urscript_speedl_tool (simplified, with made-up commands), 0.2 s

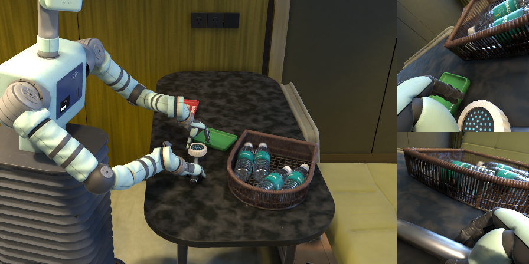R 11 1025 1549, 4 82 58, 100 0 -8, 19, tips 12 24 104, 18 56 105, 4 56 105. L 25 972 1699, 1 100 -2, -80 0 -60, 81, tips 13 10 103, 18 -86 105, 4 -89 105. Base. Camera 1041, 1 48 88, 100 -3 0

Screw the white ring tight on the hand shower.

right: speedl(in_tool([0.000, 0.000, 0.000, 0.00, 0.00, 0.00]), a=5)
right: rq_move(241)
right: set_thumb([0.000, 0.000, 0.000])
right: set_index([0.000, 0.000, 0.000])
right: set_middle([0.000, 0.000, 0.000])
left: speedl(in_tool([-0.001, 0.002, 0.087, 0.02, -0.01, -0.59]), a=5)
left: rq_move(28)
left: set_thumb([0.000, -0.015, -0.005])
left: set_index([0.000, 0.010, -0.005])
left: set_middle([0.000, 0.017, 0.000])
set_base([0.000, 0.000, 0.00])
